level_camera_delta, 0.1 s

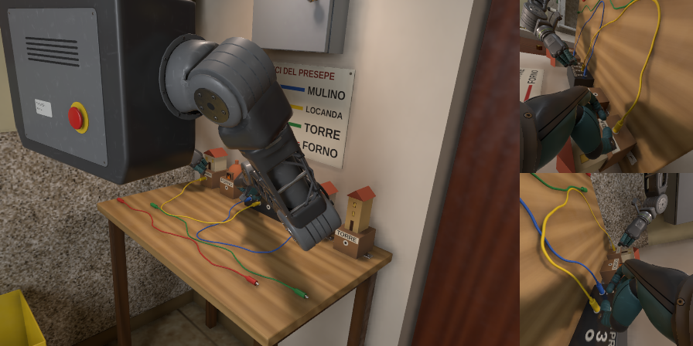R 4 483 1173, 40 77 50, -71 -9 70, 7, tips 18 31 106, 18 63 108, 7 44 74, -10 40 66. L -207 479 1394, 34 75 57, -70 -19 68, 7, tips 18 -31 106, 18 -63 107, 6 -44 74, -10 -40 66. Base. Camera 1308, 2 32 95, 100 -6 0

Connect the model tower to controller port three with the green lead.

R497493498500500500499t500500500i500499500m500500500r500500500 L498494498499500500500t500500500i500500500m500500500r500500500 B500500500
